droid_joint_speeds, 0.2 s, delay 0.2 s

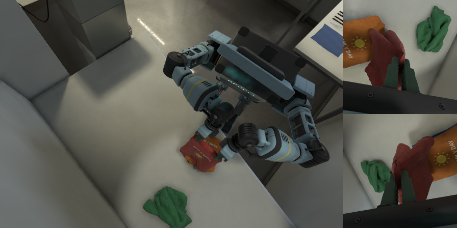R joints 146 16 -89 89 91 -96 -4, 559 -43 281, 35 -8 -93, -91 21 -36, 8. L joints 140 25 -83 92 88 -91 -35, 580 78 278, 36 -9 -93, 91 -21 37, 8. Torso joints 314. Base. Camera 863 -68 1117, -36 -16 -92, -57 82 8

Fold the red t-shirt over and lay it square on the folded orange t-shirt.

[0.02, -0.04, -0.11, -0.11, -0.16, 0.34, -0.54, 0.94, 0.05, 0.07, -0.09, 0.17, -0.25, -0.03, 0.51, 0.93, -0.004, 0.000, 0.000, 0.00]
